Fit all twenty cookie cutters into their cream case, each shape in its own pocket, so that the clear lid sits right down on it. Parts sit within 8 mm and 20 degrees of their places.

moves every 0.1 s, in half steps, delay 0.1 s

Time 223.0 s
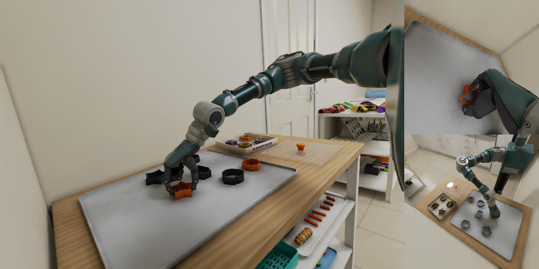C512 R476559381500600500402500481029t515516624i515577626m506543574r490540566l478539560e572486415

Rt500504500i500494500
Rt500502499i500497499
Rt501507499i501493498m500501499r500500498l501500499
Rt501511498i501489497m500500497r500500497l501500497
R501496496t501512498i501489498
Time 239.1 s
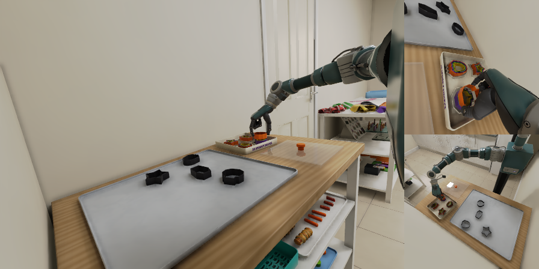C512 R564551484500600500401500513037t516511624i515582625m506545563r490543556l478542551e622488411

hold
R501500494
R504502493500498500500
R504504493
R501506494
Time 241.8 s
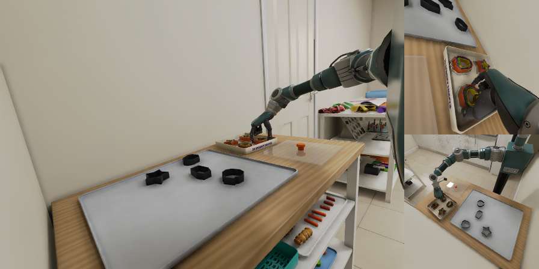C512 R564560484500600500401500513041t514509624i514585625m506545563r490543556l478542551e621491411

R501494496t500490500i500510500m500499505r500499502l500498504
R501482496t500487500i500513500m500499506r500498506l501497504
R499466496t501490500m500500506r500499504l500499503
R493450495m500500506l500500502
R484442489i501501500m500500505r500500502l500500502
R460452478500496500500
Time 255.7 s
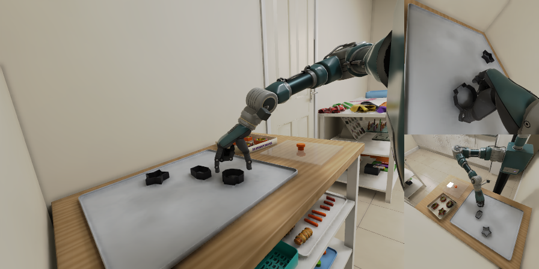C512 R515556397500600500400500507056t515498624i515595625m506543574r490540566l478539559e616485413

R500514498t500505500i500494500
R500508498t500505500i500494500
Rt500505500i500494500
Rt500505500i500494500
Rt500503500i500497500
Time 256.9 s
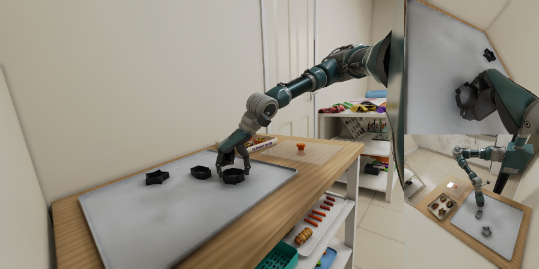C512 R515558396500600500400500508043t515506624i515585626m506543570r490540562l479539556e616486413

R505444505500506500500
R516452524500518500500m500500497r500501497l500501498
R527470546500534500500
R540486573502552500500t501513500m500500497r500501498l500501498
R549496593502564500500
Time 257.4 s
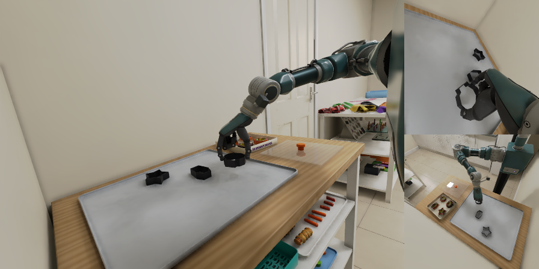C512 R518546402500600500402500521043t515506624i515585626m506543565r490541558l478541553e623485410

R555498603500570500500
R556498605500574500500m500501499r500501499l500500499e528508483
R558500606502574498500e516500489
R558500607502574498500
R558500607502574498500
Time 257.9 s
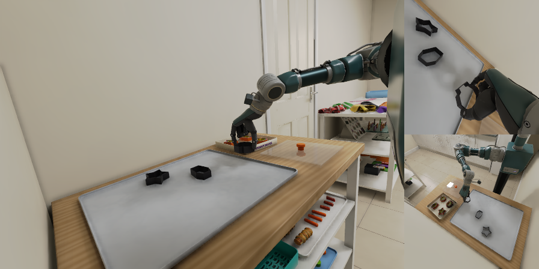C512 R533546430500600500435500576043t515506624i515585626m506544563r490542556l478541551e632488406

R558500607502574498500
R558498607502574498500
R558498606500574498500
R557498603502572500500e464484517
R553498600502570500500
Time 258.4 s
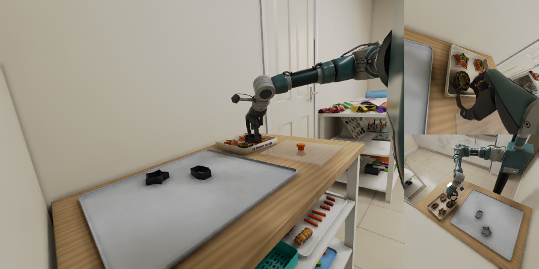C512 R550546459500600500499500600043t515506624i515585626m506544563r490542556l478541551e629487407

R547496589502562498500
R538498573500552498500
R528498555502540498500
R519498536502528498500
R513502519500514498500
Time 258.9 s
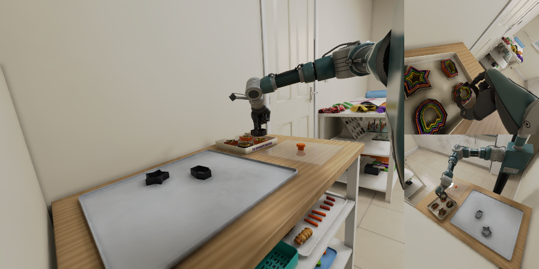C512 R562546482500600500550500587043t515506624i515585626m506544563r490542556l478541551e617484412

R507504507500506500500
R502508500
R500514498
R498518498
R500516498
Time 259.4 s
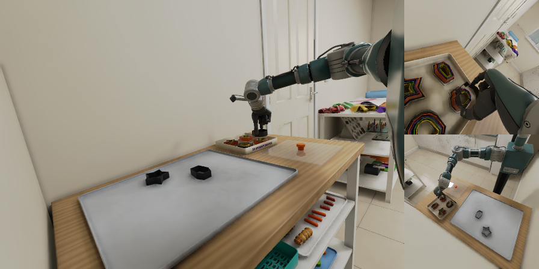C512 R564548485500600500556500583043t515506624i515585626m506544563r490542556l478541551e615484413

R501510496
R501506496
hold
hold
hold
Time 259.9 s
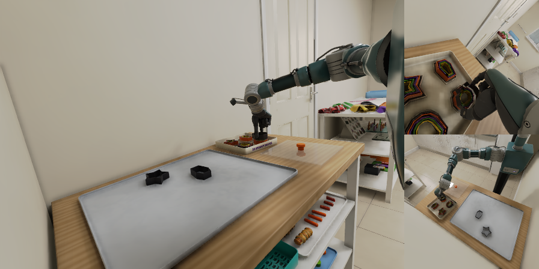C512 R563551485500600500556500583043t515506624i515585626m506544563r490542556l478541551e614485413

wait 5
R501496496
hold
Rt502513500m500501500r499501499
hold
hold
R500502500500504500500
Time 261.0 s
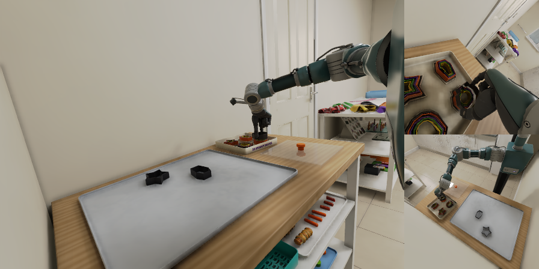C512 R563551485500600500556500583044t516506625i515585626m506545563r490543556l478541551e614485413

R502506500500506500500
R502508500e491498502
R500506498e494494501
R501506496
R501508496
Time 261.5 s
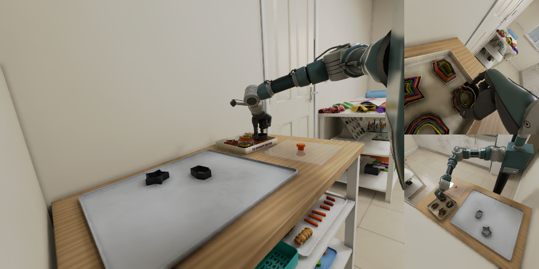C512 R564553485500600500558500582044t516506625i515585626m506545563r490543556l478541551e613485414

R500508498
R500508498
R501508496
R501508496
R501508496
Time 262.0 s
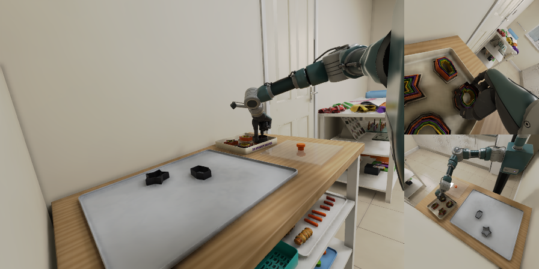C512 R564556485500600500558500582044t516506625i515585626m506545563r490543556l478541551e613485414

R500508498t500513500
R500508498
R501506496
R501506496
R501504496
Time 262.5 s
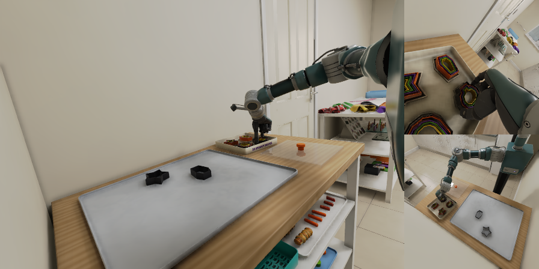C512 R564558485500600500558500582044t516506625i515585626m506545563r490543556l478541551e612486414

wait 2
Rt500510500i501491500
Rt500503500i500497500
Rt500499500i500501500
Rt500499500i500501500
Rt500498500i500502500
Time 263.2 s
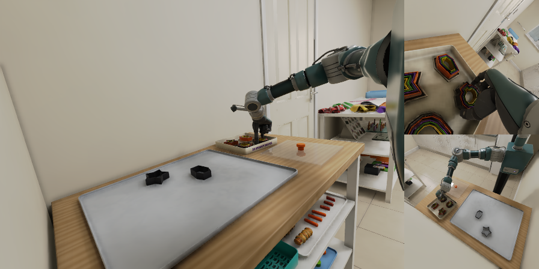C512 R564559485500600500558500582046t515505625i515586626m506545563r490543556l478541551e612486414

Rt500498500i500502500
R500496498
R500484498i500503500m500499503r500498502l500499502
R499468496m500500506r500499504l500499503
R493452493502498500500m500500506r501497505l501497504
R484444487502496500500m500500506r500499506l501499505
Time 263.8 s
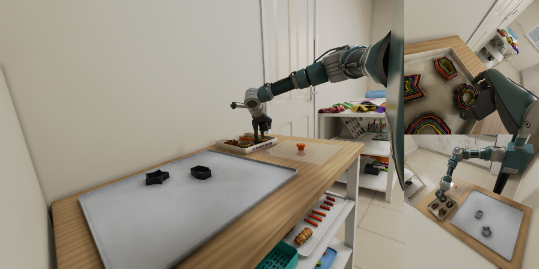C512 R564555485500600500558500582050t515503625i515590626m506545567r490541558l478540553e613486414

R461454472500490500500m500499505r500500504
R435470456500486500500m500499504r500500504l501500503
R412486440500482500500r500500502e466482507
R398496431500478500500r500500502l500500502
R392498427500476500500m500500501
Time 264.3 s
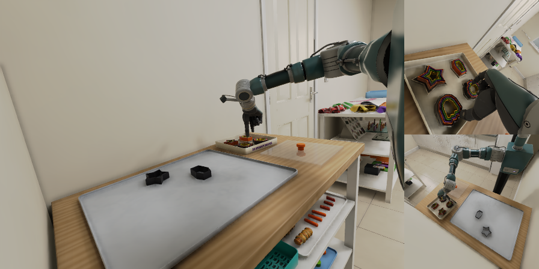C512 R547546475500600501547499588049t515503625i515591626m506544573r490540565l479539558e610482414

R393500425498476500500r500500501l500500501
R393498425498476500500e433488507
R393498425500476500500e430484504
R390496427500476500500
R391500425500476500500
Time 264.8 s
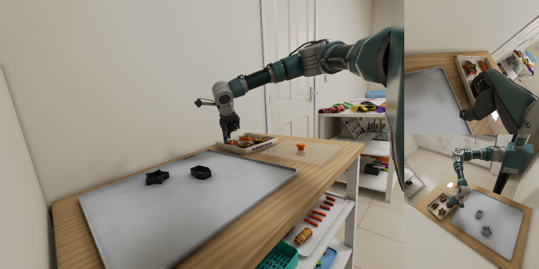C512 R518546456500600501526499597049t515503625i515591626m506544574r490540566l478539560e593479416

R390500427500476502500e420496494
R392498427500476502500e416496489
R392498427500476500500e413498485
R391500425500476500500e410504480
R390502427500476502500e411504474
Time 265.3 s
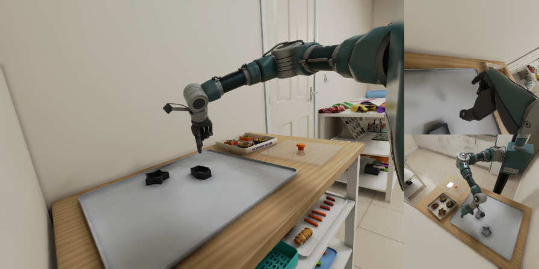C512 R488546437500600501504499600049t515503625i515591626m506544574r490540566l478539560e570477414

R392506427500476502500e413508468
R392510427500476500500e412514462
R394518428500476500500e415524458
R405522434500478502500e423526458
R421520445500482502500e433520458
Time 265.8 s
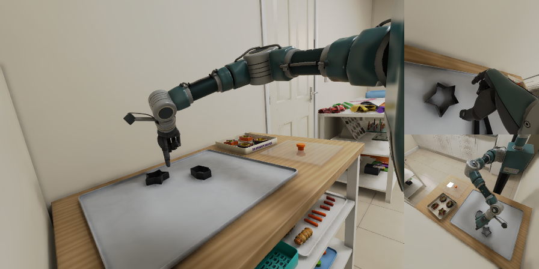C512 R458550418500600500482500598049t515503625i515591626m506544574r490540566l478539560e545480405

R444514462500488502500
R464508474502492502500
R484502487
R495500493500498500500
hold
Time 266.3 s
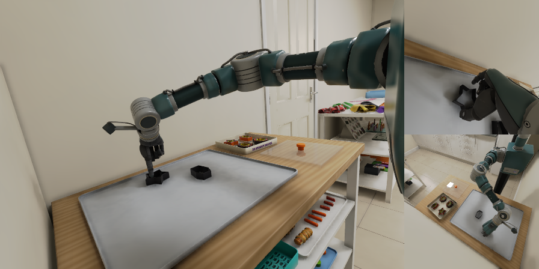C512 R447553410500600500473500596049t515503625i515591626m506544574r490540566l478539560e535484397

hold
R500498498
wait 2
R500510498t500504500i500497500
R500522498500502500500
R498526498i500497500
R498522498t500504500i500496500
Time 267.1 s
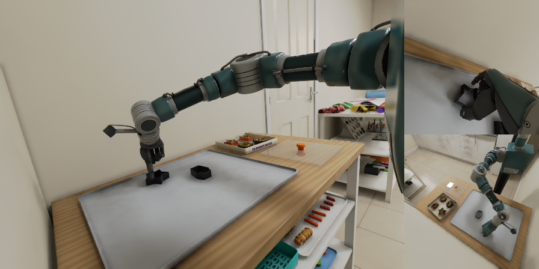C512 R447556411500600500474500596045t516506625i515588626m506544574r490540566l478539560e534485397

R501514496
R502508498t500504500i500496500
Ri500496500
R500500498t500503500i500496500
Rt500503500i500496500
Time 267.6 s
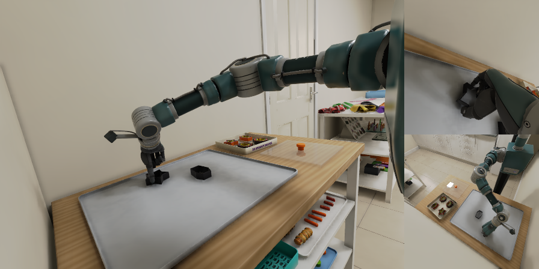C512 R446559411500600500474500596037t516510625i515582626m506544574r490540566l478539560e533488397

Rt500503500i500495500
Rt500503500i500495500
Rt500504500i500495500
Rt500499500i500499500
Rt500504499i500495499m500500499
R501496496t500509499i500491498m500500497r500500497l501501498
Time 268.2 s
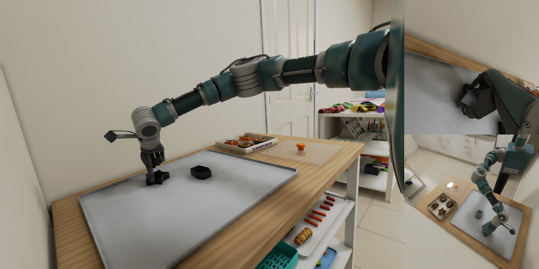C512 R446559411500600500474500596032t515513625i515577626m506544574r490540566l478539560e533488397

R500484498t501512499i501489498
R502468498m500500497r500500497l501500497
R504452501t500513498i501488498m500500497r500500497l501500498
R507444504m500500497l500500498e509466504
R523454519500496500500m500500497r500500497l500500498
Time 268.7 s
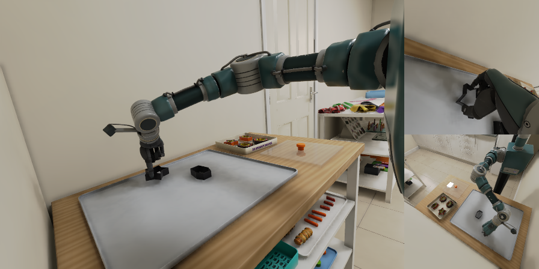C512 R447553411500600500474500597030t515514624i515575625m506544570r490540562l479539556e535485397

R540470536500492500500
R562488559500486500500t501512499m500500497r500501497l500501498
R575496574500482500500
R584498580500482500500m500500497r500501498l500501498e596494548
R586498580500482500500e598494540
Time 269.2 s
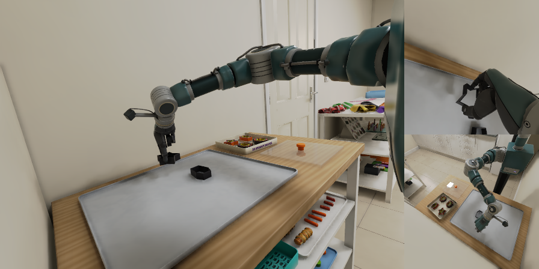C512 R459546423500600500465500594030t515514624i515575625m506544566r490541558l478540553e550480407

R586498580500482500500m500501498r500501498l500501498e597502534
R585500582500480500500e596510527
R585498584500480500500e592512520
R585498584500482500500t500513499r499501499e587512513
R585496582500482500500e582514508
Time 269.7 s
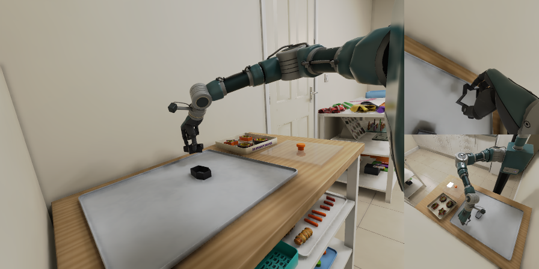C512 R483546447500600500449500586031t515514624i515575625m506545563r490542556l478542551e577480416

R585498582502480500500e573512504
R585498584502480500500
R585498584500482500500
R584498582500482500500
R578500577502482500500
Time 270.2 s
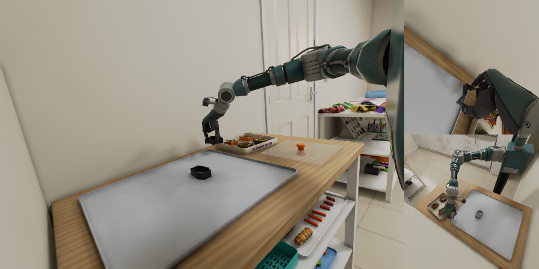C512 R506546470500600500434500576030t515514625i515575625m506545563r490543556l478542551e597484417

R570498567502484500500
R560498557500486500500
R545498542502488500500
R529498528502492498500e494506501
R518500514e491502502
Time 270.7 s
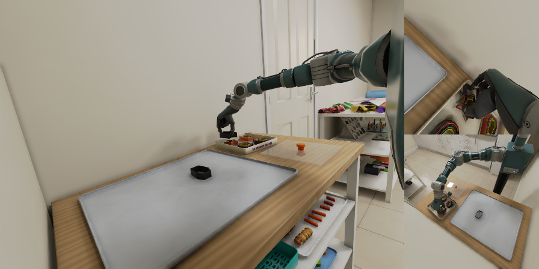C512 R524546488499600500425499566030t515514625i515575625m506545563r490543556l478542551e603488416

R507502504e494502501
R502510498500500500500e491506502
R501512496
R501516496
R501516496
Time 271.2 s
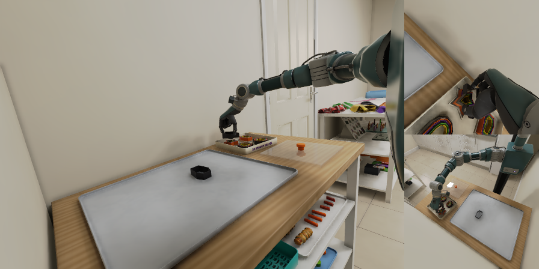C512 R526548491500600500424500565030t515514625i515575625m506545563r490543556l478542551e602489416

R499510496
R499506496
hold
hold
hold
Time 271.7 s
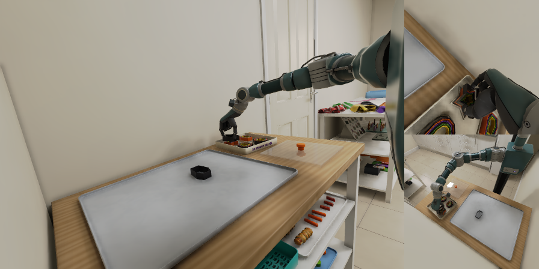C512 R526551491500600500424500565030t515514625i515575625m506545563r490543556l478542551e601490416

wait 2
R499498496500500498500
R498502498501504494500
R496504499503506495500
R498506500
R501508496500500498500
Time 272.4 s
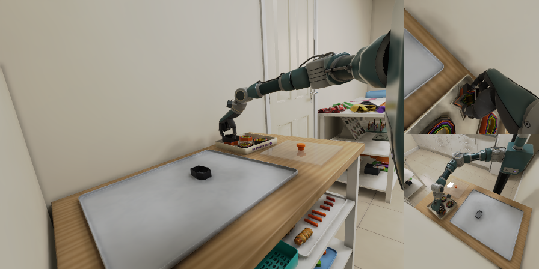C512 R526552491503600501425501567030t515514625i515575625m506545563r490543556l478542551e600490417

R503508496
R501508496
R499508496
R499508496
R499506496500498500500
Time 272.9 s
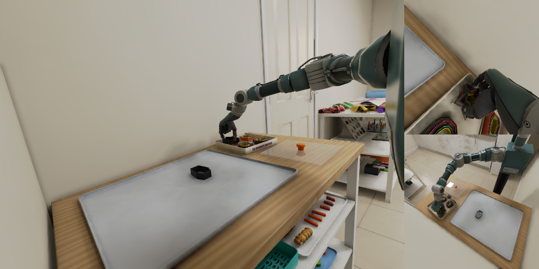C512 R526555491503600501425502566030t515514625i515575625m506545563r490543556l478542551e599491417

R501508496
R501508496
R501508496
R499506496t499512498
R499506496
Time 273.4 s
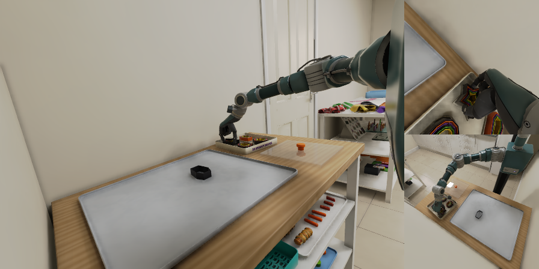C512 R526558491504600501425502566030t515514625i515575625m506545563r490543556l478542551e599492417

R501504496
R501502496
R501500496
hold
Rt502513499
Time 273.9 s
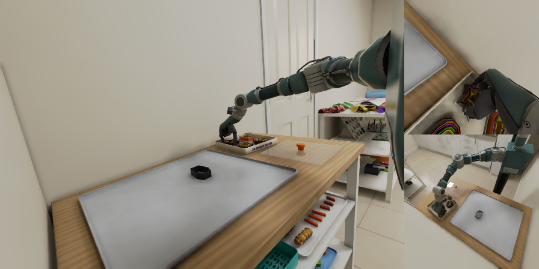C512 R526559491504600501425502566030t513514624i515575625m506545563r490543556l478542551e598493417

hold
Rt501506499i501494499
R501500496t499500500i500499500
Rt499499500i500501500
Rt499499500i500502500
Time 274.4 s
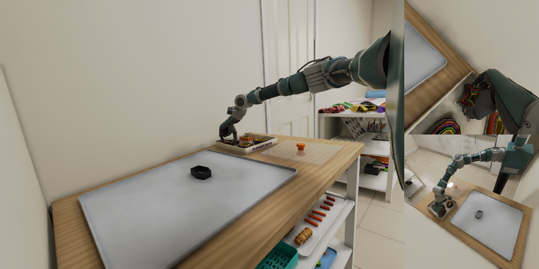C512 R526559491503600501425502566032t514513624i515576625m506545563r490543556l478542551e598493417

Rt500498500i500502500
Rt500497500i500503500
Rt501493500i500509500m500499504r500500503l501498502
Rt501489500i500514500m500499507r500499503l501498503
R501488496t501492500m500498507r500498507l501498506
R501474496m500500506r500499504l500500504
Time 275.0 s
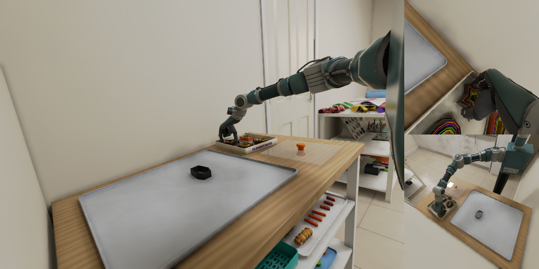C512 R526559491504600501425502566044t514506624i514586625m506544567r490542558l479540553e598493417

R499456494502498500500m500500504l500500502
R496444487500494500500r500500502l500500502
R488446469500482500500m500500502l501499503e509480498
R478462445500466500500r500500502l500500502
R467478420498450500500r500500502l500500501
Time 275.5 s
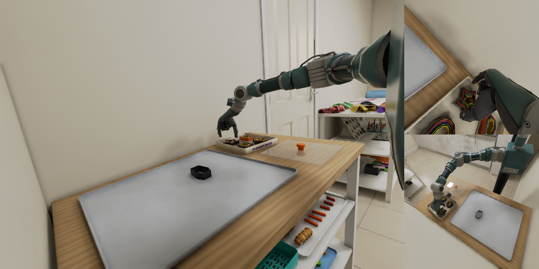C512 R525549489503600502421502561051t514501624i514592625m506543574r490541563l478539558e601489417

R457490402498436500500
R453498391498428500500
R451498388498426500500r500499501e485508501
R451498386498426502500e475506505
R449498386496426501500e464508505
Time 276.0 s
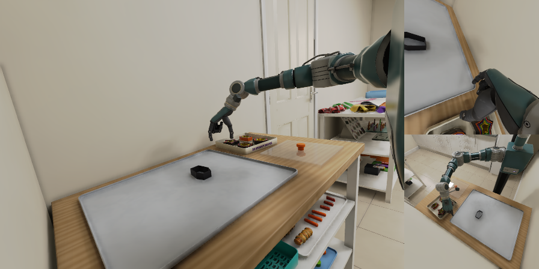C512 R513546464503600503400503507051t514501624i514592625m506543574r490541565l478539559e602490416

R449502386496426499500e454512505
R449504388496426499500e444510505
R451510388496426501500e434516503
R453516389496426501500e429516500
R456520395498432502500
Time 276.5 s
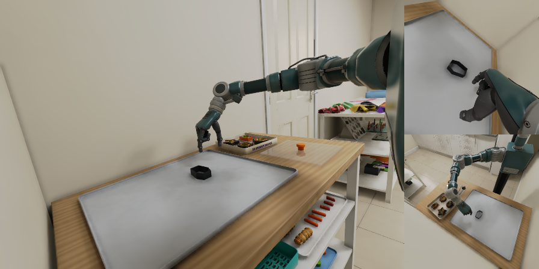C512 R499547434501600502419502442051t514501624i514592625m506543574r490540566l478539559e590492417

R459520408498440502500
R469520429498454502500
R479512451498468500500
R491506474498482500500
R496500487
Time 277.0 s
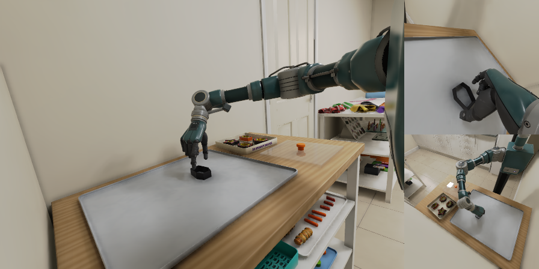C512 R489553412500600500457500410051t514501624i514592625m506543574r490540566l478539559e574496416

hold
hold
hold
hold
R500512498502500500500t501505500i501494500
R500524498502502500500e498504500
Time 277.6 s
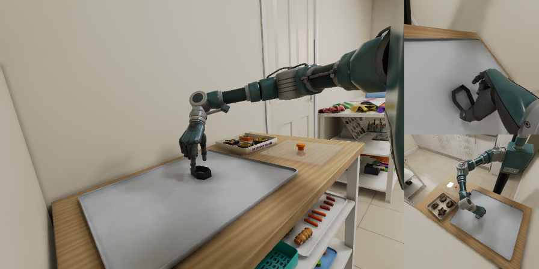C512 R489553411500600499460499409051t514501624i514592625m506543574r490540566l478539559e573497416

R501528496502502500500t500505500i500494500
R501522496t500505500i500494500
R501514496i500494500
R500508498t500504500i500494500
Rt500504500i500495500
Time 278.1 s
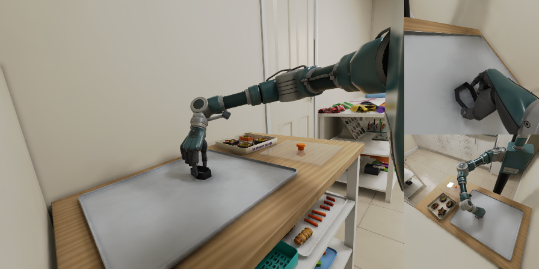C512 R489559411500600500459500409039t515509624i515582625m506543574r490540566l478539559e573498416

Rt500504500i500495500
Rt500501500i500498500
Rt501505500i501494500m500500498r500501499l501500499
Rt501510499i501490499m500500497r500500497l501501497
Rt501512499i501489499m500500497
R501496496t501513499i501488499m500500497r500500497
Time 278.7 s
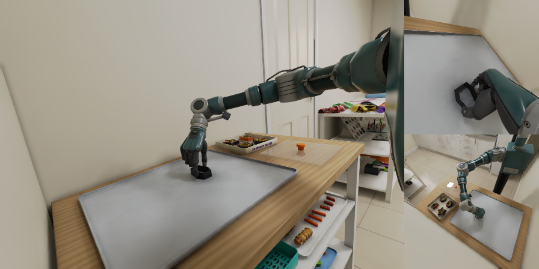C512 R489559411500600500459500409035t515511624i515578625m506543573r490540565l479539558e573498416

R501484496i501488498m500500497r500500497l500500498
R502468498m500500497l500500498
R502452500500502500500m500500497r500500497l500501498
R505444505500508500500
R515452519500522500500m500500497r500501497l500501498
